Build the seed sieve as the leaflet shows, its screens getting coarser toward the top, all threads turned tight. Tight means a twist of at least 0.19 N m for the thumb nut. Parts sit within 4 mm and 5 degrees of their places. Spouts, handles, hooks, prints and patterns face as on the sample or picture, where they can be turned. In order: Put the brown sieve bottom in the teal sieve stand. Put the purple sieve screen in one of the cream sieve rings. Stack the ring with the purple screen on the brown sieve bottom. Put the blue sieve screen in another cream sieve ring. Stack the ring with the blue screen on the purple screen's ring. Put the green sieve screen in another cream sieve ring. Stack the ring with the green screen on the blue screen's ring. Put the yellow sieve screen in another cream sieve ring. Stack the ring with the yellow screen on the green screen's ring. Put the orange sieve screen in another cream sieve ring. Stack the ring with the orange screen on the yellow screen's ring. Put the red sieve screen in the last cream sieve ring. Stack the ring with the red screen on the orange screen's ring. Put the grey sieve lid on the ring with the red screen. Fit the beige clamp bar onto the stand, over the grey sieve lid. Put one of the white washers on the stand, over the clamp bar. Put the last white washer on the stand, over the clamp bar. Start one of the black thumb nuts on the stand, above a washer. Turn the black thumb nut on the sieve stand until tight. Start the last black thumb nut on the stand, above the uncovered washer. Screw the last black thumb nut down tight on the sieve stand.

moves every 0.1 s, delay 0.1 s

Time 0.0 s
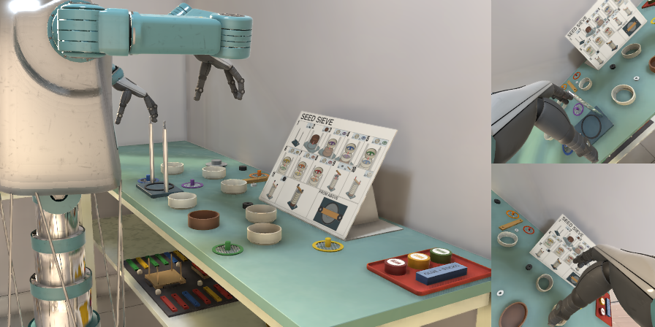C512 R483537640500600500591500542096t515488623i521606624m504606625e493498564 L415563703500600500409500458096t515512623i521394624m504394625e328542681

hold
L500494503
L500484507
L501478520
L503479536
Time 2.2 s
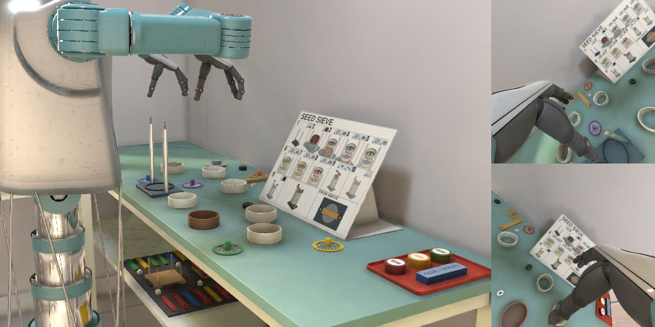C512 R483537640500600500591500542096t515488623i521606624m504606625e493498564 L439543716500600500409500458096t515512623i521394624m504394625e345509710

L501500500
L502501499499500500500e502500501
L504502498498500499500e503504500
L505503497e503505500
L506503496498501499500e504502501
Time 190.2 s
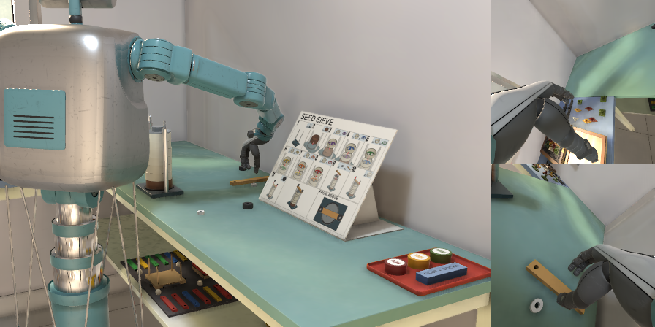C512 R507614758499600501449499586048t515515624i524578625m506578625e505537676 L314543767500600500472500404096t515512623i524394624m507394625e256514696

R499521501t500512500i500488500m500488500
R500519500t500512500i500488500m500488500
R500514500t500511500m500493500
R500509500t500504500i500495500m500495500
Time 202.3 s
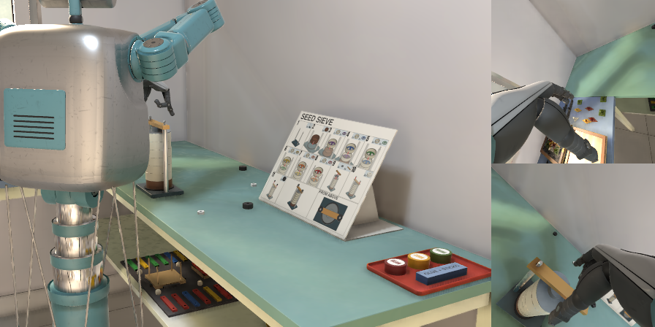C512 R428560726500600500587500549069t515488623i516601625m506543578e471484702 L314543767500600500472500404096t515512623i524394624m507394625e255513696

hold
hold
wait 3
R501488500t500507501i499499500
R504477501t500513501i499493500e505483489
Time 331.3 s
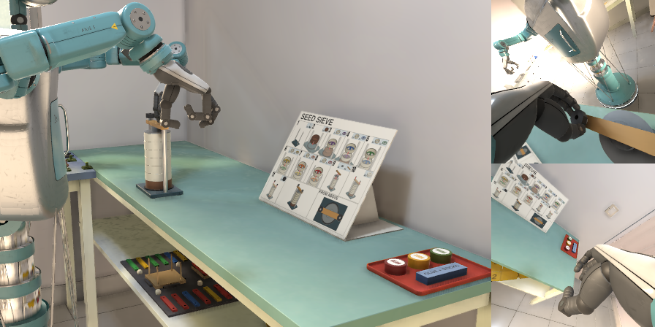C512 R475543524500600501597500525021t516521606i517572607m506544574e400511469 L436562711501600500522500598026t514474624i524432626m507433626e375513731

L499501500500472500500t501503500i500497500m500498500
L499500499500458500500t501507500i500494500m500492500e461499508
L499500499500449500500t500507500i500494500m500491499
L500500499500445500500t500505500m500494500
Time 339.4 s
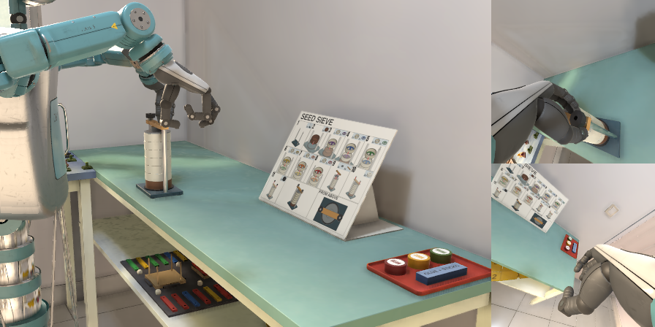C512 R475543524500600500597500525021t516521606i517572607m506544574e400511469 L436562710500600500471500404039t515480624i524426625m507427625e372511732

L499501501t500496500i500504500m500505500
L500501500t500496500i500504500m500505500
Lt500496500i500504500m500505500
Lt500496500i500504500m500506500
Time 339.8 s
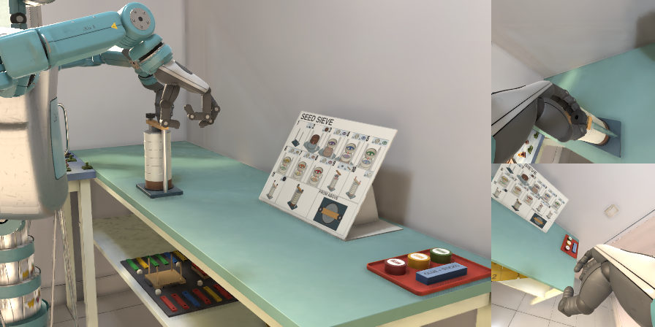C512 R475543524500600500597500525021t516521606i517572607m506544574e400511469 L435562711500600500471500404027t515474625i524432625m507434626e371511732

Lt500500499i499500500m500501499
Lt500495499i499502500m500503499
Lt501490498i499504499m500505498
L500500500500503500500t501487497i500506498m500506497
L500500500500509500500
L500500500500522500500t501488497i499507499m499508498
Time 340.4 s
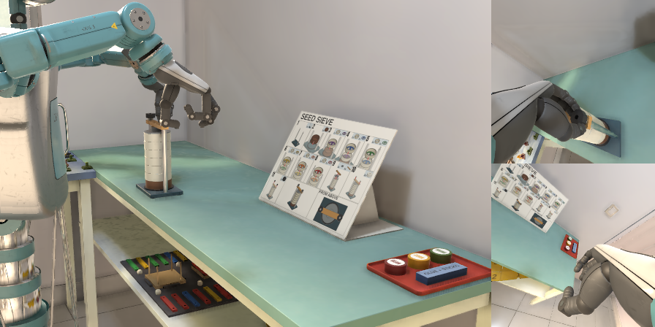C512 R475543524500600500597500525021t516521606i517572607m506544574e400511469 L435562711500600500466500406025t515473624i524432625m507434625e370511733

L500500500500537500500t501488497m499507498
L500500500500547500500
L499500500500551500500
L499500500500552500500
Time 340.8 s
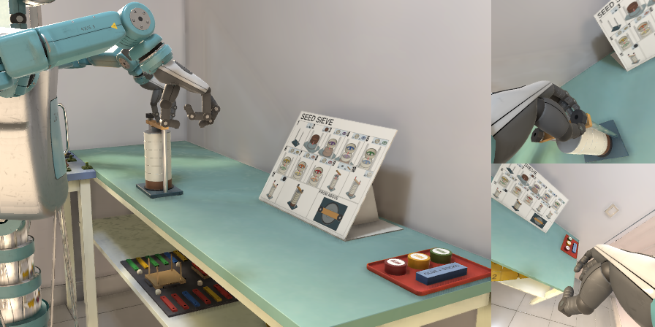C512 R475543524500600501597500525021t516521606i517572607m506544574e399510469 L436562711499600500418499443024t515473624i523432626m506434625e352514735

L499500500500552500500
L499500500499550500500
L499500500499548500500
L499500500499547500500
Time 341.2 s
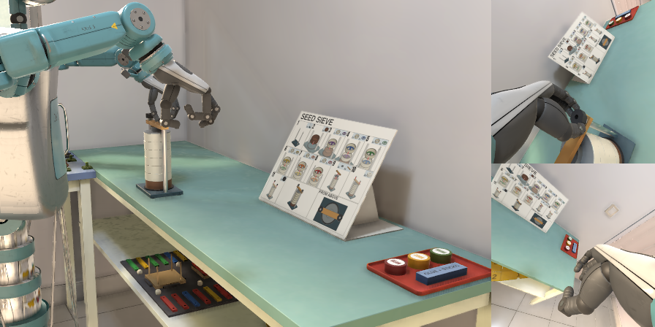C512 R475543524500600501597500524021t516521606i517572607m506544574e399510469 L436562711499600501401499511024t515472624i523432626m506434625e342515734

L499501500500547500500
L499501500500548500500
L499500500500550501500e530494503
L499500500500551501500
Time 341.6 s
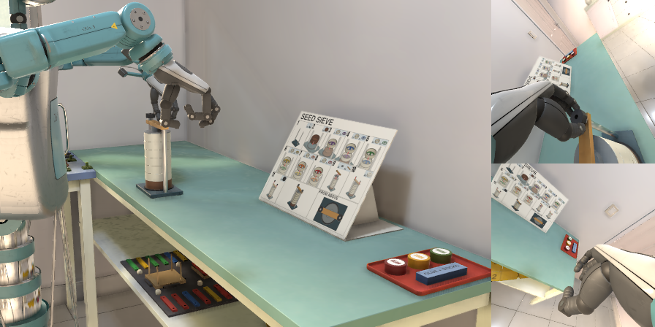C512 R475543524500600500597500524021t516521606i517572607m506544574e399510469 L436562711501600501424500565024t515472624i523432626m506434625e347515734

L499500500500552501500
L499500500500552501500
L499500500500552501500
L499500500500545501500
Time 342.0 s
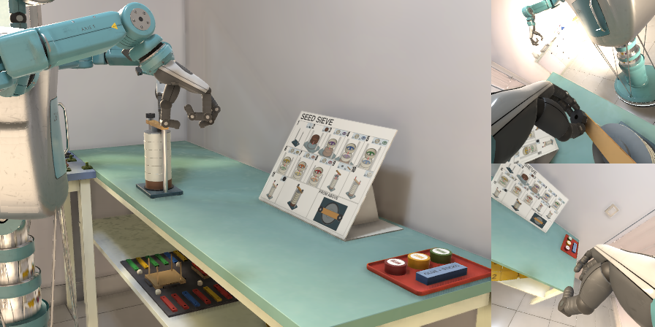C512 R475543524500600500597500524021t516521606i517572607m506544574e399510469 L436562711501600500498500600024t514472624i523432626m506434626e369513733

L498500500500527501500e524495493
hold
hold
hold
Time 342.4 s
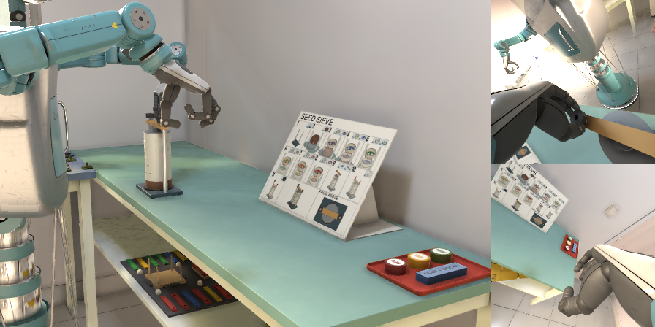C512 R475543524500600500597500524021t516521606i517572607m506544574e399509469 L436562711501600499522500598024t514472624i523432626m506434625e375512731

L499501501t502490498
Lt501495499i500503499m500503499
Lt500501500i500499500m500499500
L499501501501497500500t500501500
L499501501501486500500t500502500i500498500m500498500
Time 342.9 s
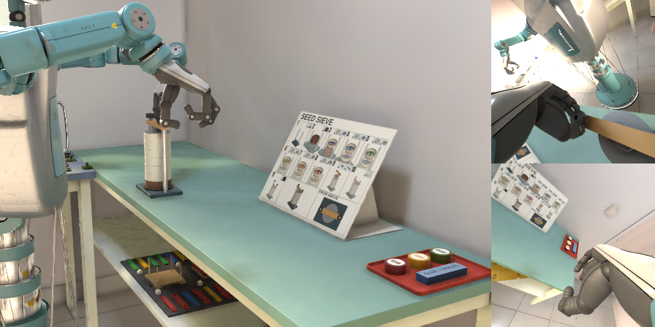C512 R475543524500600500597500525021t516521606i517572607m506544574e399509469 L436562711500600500521500598027t513474624i523431626m506433626e375512731

L499501500500472500500t501502500i500498500m500498500
L499500500500457500500t501504500i500496500m500496500
L500500499500448500500t501507500i500493500m500492500
L500500499500444499500t501506500i500495500m500494500
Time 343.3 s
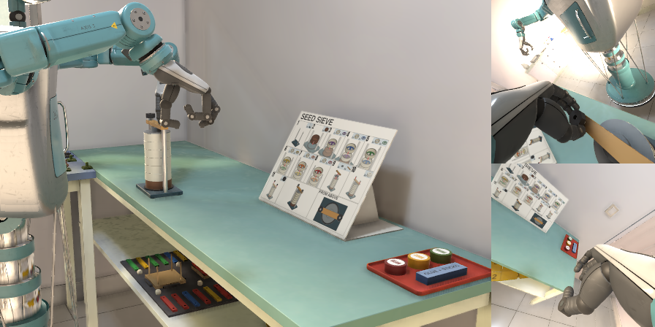C512 R475543524500600500597500525021t516521606i517572607m506544574e399509469 L435563711500600501476499597033t514477624i523428626m506429626e361513734

L500499498500444499500
L501499498499447499500m501499500
L501499499499451499500
L501499499500453499500
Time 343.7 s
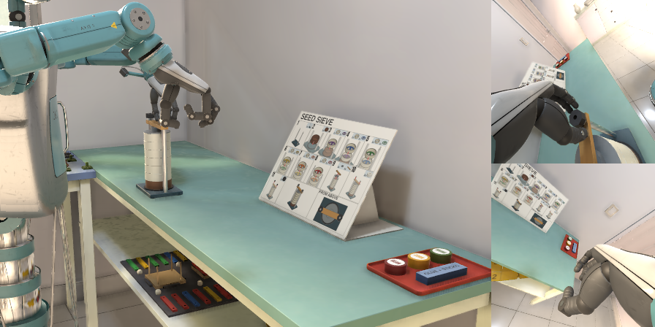C512 R475543524500600501597500524021t516521606i517572607m506544574e399509469 L436563710499600501420499560042t514481624i523424626m506424626e348513734

L501499499500453499500
L501500499499452499500
L501500500499451500500
L502499501500449500500
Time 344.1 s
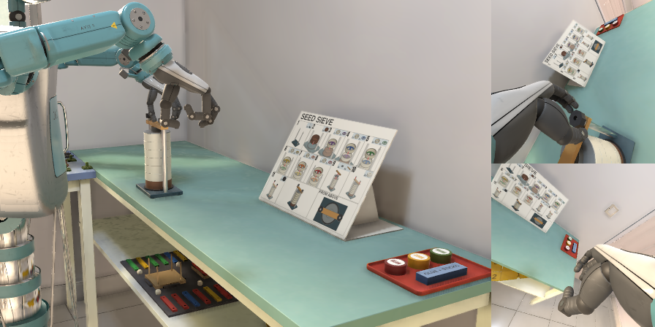C512 R475543524500600500597500524021t516521606i517572607m506544574e399509469 L436563710499600500401499488042t514482624i523424626m507424626e345514734

L502499501500446500500e540496502
L501500500500444500500
L501499501501444500500e557491494
L500500501501447500500
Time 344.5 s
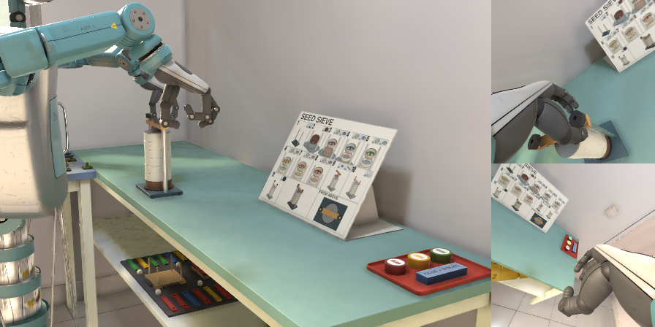C512 R475543524500600500597500524021t516521606i517572607m506544574e399510469 L436562710500600499438499422042t514482624i523424626m507424626e364512734

L500499501501466500500
L500500500500486501500
L499501500500497501500
hold
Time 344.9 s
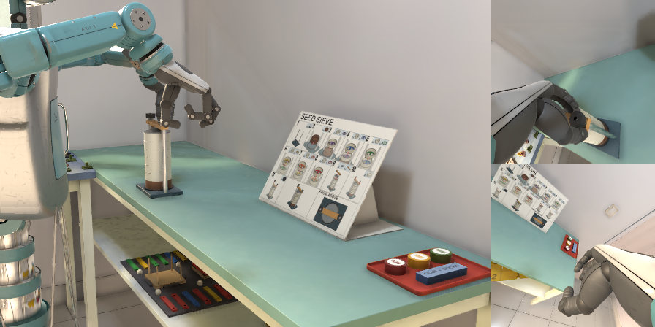C512 R475543524500600500597500525021t516521606i517572607m506544574e400510469 L436562710500600500473500404042t514482624i523424626m507424626e373511732

hold
hold
L499499500t501498501i500504500m500504500
L498498500500501500500t501495501i500506500m500506500
Lt501495500
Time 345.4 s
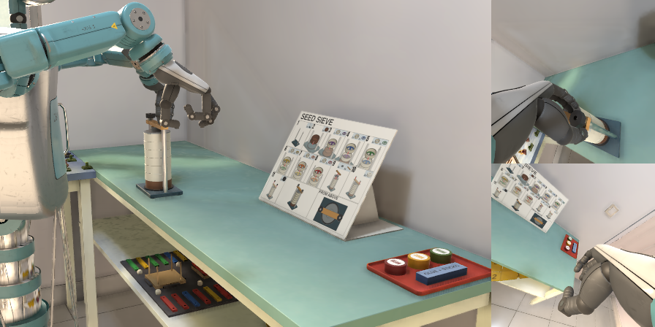C512 R475543524500600500597500525021t516521606i517572607m506544574e399510469 L436562710500600500473500404040t515481624i523426626m507426626e372511732

Lt500494500i500506500m500506500
Lt500494500i500506500m500506500
Li500506500m500506500
Lt500495499i500501499m500501499
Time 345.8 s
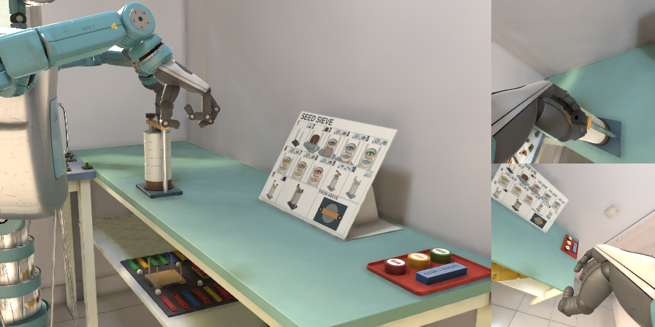C512 R475543524500600500597500525021t516521606i517572607m506544574e400510469 L436562710500600500473500404028t515475625i524432626m507432626e372511732

Lt500494498i500505498m500504498
Lt501483495i499510497m499509496
L500500500500501500500t502474491i498516496m499514495
L500500500500505500500t503472490i498516495m499515494
L500500500500513500500
L499500500500528500500
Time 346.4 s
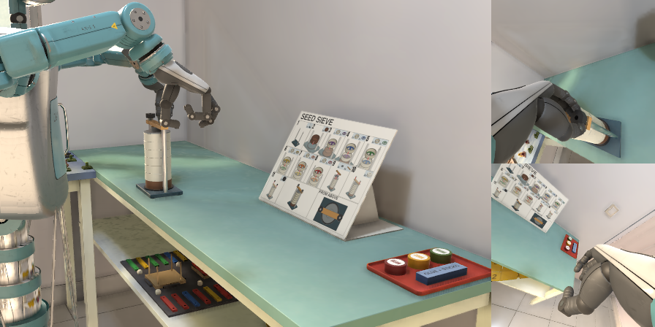C512 R475543524500600500597500524021t516521606i517572607m506544574e399510469 L436562710500600500468500405023t515472624i524434625m506434625e370511733

L499500500500541500500
L499500500500548500500
L499500500500546500500
L499500500500530499500
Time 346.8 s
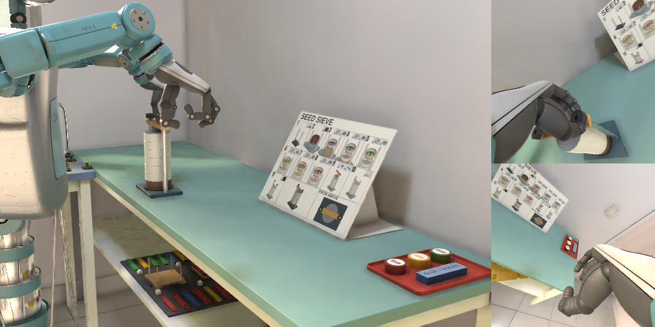C512 R475543524500600501597500525021t516521606i517572607m506544574e399510469 L436562710499600500421500438023t515472624i525434625m506434625e352513735

hold
hold
hold
L499501500500514501500
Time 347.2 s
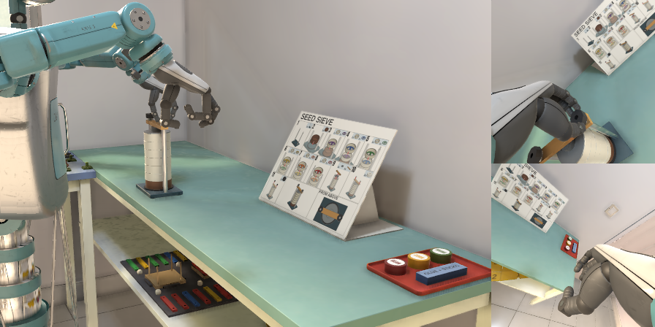C512 R475543524500600500597500524021t516521606i517572607m506544574e399510469 L435562710500600501411500453023t515472624i525434625m506434625e349514735

L499501500500529501500
L499502500499535500500
L499503500499535500500
L499503500500535500500
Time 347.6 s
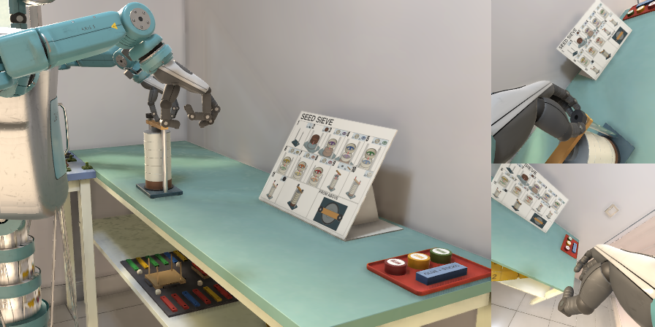C512 R475543524500600500597500525021t516521606i517572607m506544574e399510469 L435562710500600500401500484023t515472624i525434625m506434625e344514734

L499504500500533500500i497516495
L499503500500522500500
hold
hold
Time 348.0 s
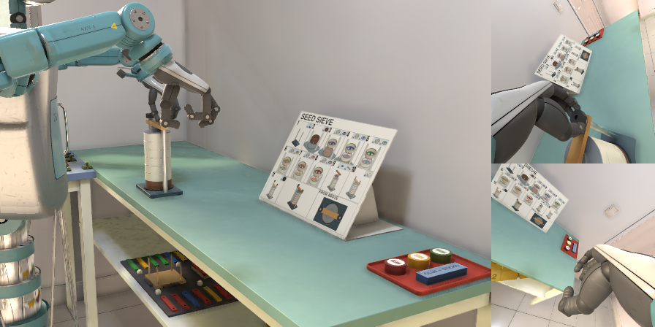C512 R475543524500600501597500525021t516521606i517572607m506544574e399510469 L436562711501600500404501526023t516472624i525434625m506434625e342515734

hold
L499504500500519501500
L499504501500537501500
L499504501500548501500e526497503
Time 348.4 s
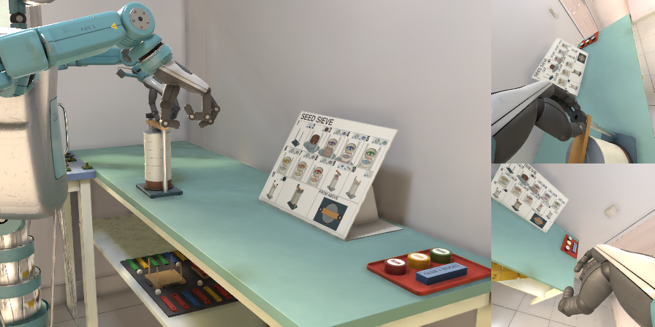C512 R475543524500600501597500524021t516521606i517572607m506544574e399510469 L436562711501600501410500544023t516472624i525434625m506434625e345515734

L499504502500551501500e535494502
L499504501500538501500
L498504501500518501500
Lt497473490i497517495m500512496
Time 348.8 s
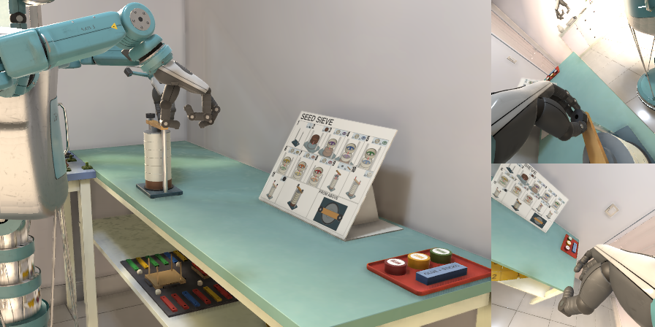C512 R475543524500600500597500524021t516521606i517572607m506544574e399510469 L436562711501600500448501586022t520472624i525433625m506435625e355513735

L497504501500502501500
hold
hold
L498504501501515501500t495474490m501513495
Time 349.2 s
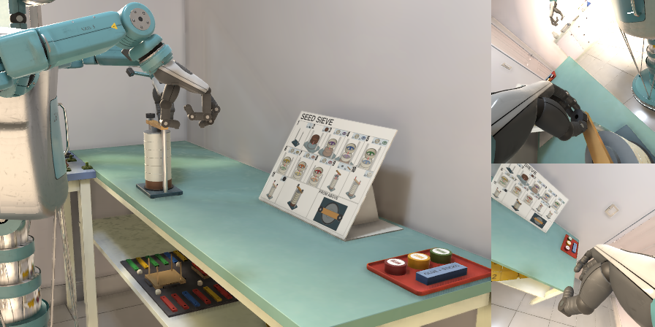C512 R475543524500600501597500525021t516521606i517572607m506544574e399510469 L436562711501600500450501587023t520471624i524433626m505434625e356513735

L498504501501530501500
L499504502501538501500
L499504502501536501500
L498504502500523501500t493474490
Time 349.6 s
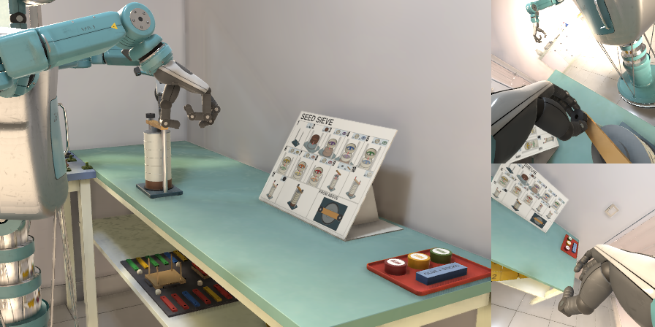C512 R475543524500600501597500524021t516521606i517572607m506544574e399510469 L436562711502600500481500598022t520471624i524433626m506434625e364513734

L498504502500510502500
hold
L497504502501502501500t490475490m500512495
hold
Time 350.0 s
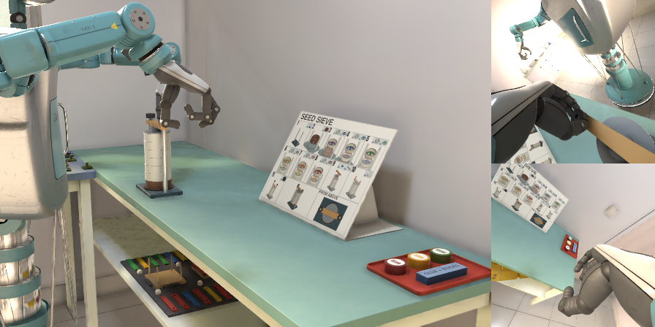C512 R475543524500600501597500525021t516521606i517572607m506544574e399510469 L436562711501600499500501600022t522471624i524433626m506435625e370513733

hold
L498504502501513501500t489475490
L498504503501522501500
L499504503501518501500t487475490
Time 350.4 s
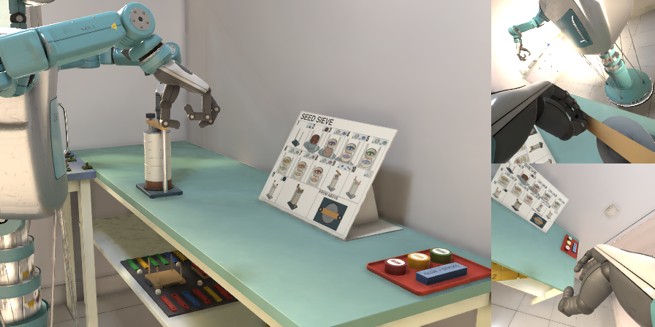C512 R475543524500600501597500524021t516521606i517572607m506544574e399510469 L436562711502600500506500600022t521471624i524433626m506435625e371513732

hold
L498504503
hold
Lt486475490m500511496
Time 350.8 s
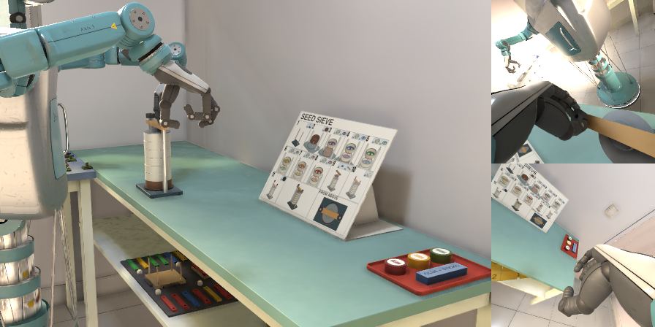C512 R475543524500600501597500525021t516521606i517572607m506544574e399510469 L436562711501600499520500598022t521471624i524433626m506435625e375513731

L498504503501496501500t494488497i499509498m500506498
L498503503501484501500t501500500i500501500m500501500
L498503502501482501500t500501500i500499500m500499500e484497504
L498502502500490501500t500501500i500498500m500499500
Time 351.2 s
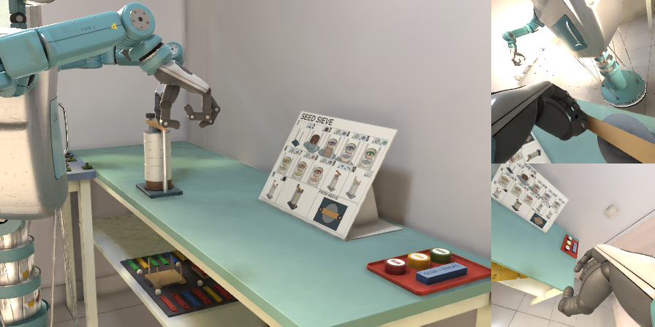C512 R475543524500600501597500525021t516521606i517572607m506544574e399510469 L436562711501600500506500600024t521472624i524432626m506433625e372513732

L498501502t500502500i500498500m500499500
L499500502t501502500i500498500m501499500
L499495501t498509500i500492499m501492499
L499490501t496514500i499486499m501486499
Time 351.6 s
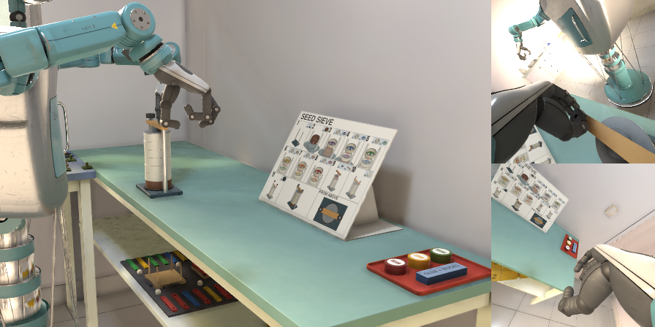C512 R475543524500600500597500525021t516521606i517572607m506544574e399510469 L436562711500600500501500600032t521475624i524428626m506429626e370512733

L499486500t495512500i500489499m501486499
L500483500t496508500i500495500m500493500
L500486500i500501500m500499500
L500493500m500502500
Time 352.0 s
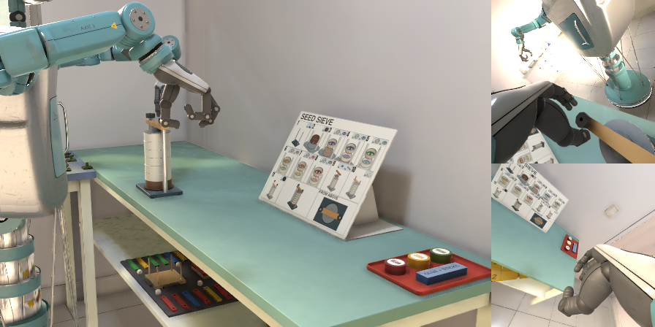C512 R475543524500600500597500525021t516521606i517572607m506544574e399510469 L436555711500600500501500600054t516487624i524418625m507417625e370510732

Li500501500
hold
hold
L500495500500493500500t499506500i500494500m500495500
L500491500500485500500t499511500i500489500m500489500
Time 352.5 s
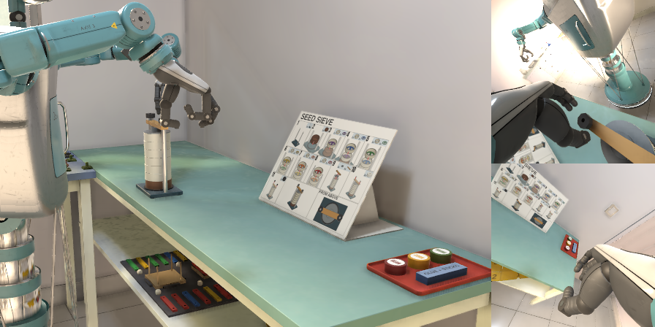C512 R475543524500600500597500524021t516521606i517572607m506544574e399510469 L436554711500600500498500600056t516488624i524418625m507418625e369510733

L499489501500482500500t500516500i500485500m500484500
L498490502500482500500t500518499i500484500m500482500
L498492502500481500500t500515499m500485500
L497493502500481500500
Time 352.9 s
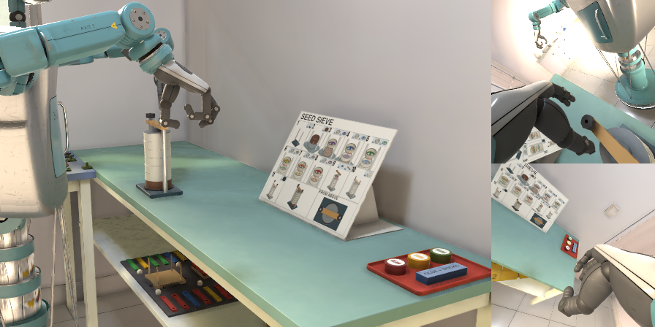C512 R475543524500600500597500525021t516521606i517572607m506544574e399510469 L435551712500600500475500597090t515506624i524400626m507400625e364510734

L496493502500481500500i500496499
L496493503499481500500
L497494503499481500500i500497499
L497494503500482500500
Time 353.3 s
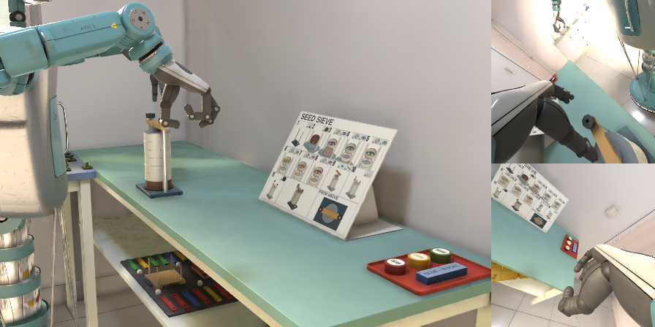C512 R475543524500600500597500525021t516521606i517572607m506544574e399510469 L434548713500600500449500586096t515512623i524395625m507394625e356510734

L496493503500482500500
L496492503500482500500
L496493504500483500500
L496495504500486500500
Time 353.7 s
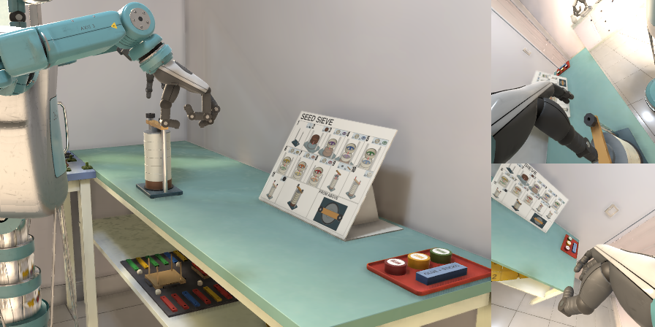C512 R475543524500600500597500524021t516521606i517572607m506544574e399510469 L432544714500600500426500567096t515512623i524394624m507394625e347511734

L497498502500492500500
hold
L500500500
hold
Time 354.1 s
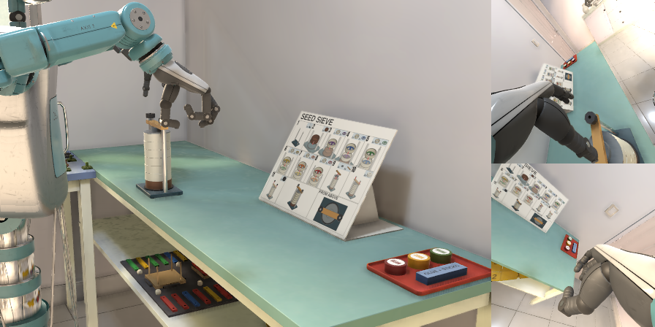C512 R475543524500600500597500524021t516521606i517572607m506544574e399510469 L431544715500600500421500562096t515512623i524394624m507394625e345511734

hold
hold
hold
hold
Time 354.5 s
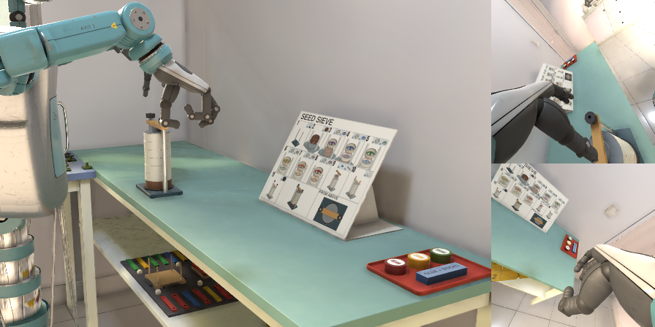C512 R475543524500600500597500525021t516521606i517572607m506544574e399510469 L431544715500600500422500562096t515512623i524394624m507394625e345511734

hold
hold
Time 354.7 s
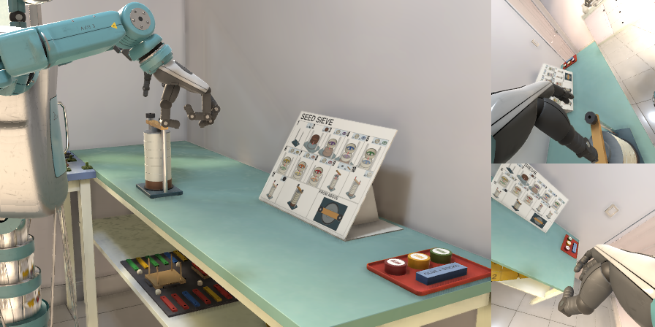C512 R475543524500600500597500525021t516521606i517572607m506544574e399510469 L431544715500600500422500562096t515512623i524394624m507394625e345511734

hold
hold
hold
hold
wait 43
done
